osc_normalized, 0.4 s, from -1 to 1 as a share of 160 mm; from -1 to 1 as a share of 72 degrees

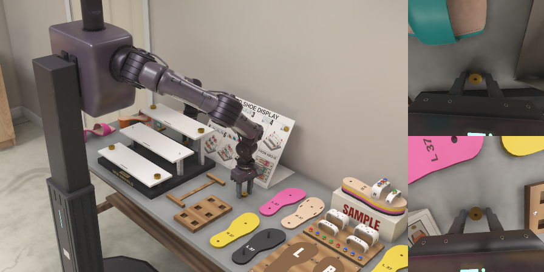R 431 -387 13, 0 -1 -100, -99 14 0, 42. L 541 82 15, -14 2 -99, -13 -99 0, 42. Base. Camera -744 -1402 1106, 60 64 -48, 73 -68 1

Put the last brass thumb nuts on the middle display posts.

[0.000, -0.001, -0.001, 0.001, 0.001, -0.001, 0.96, 0.000, 0.005, -0.005, -0.001, -0.003, 0.001, 0.96, 0.000, 0.000, 0.000]
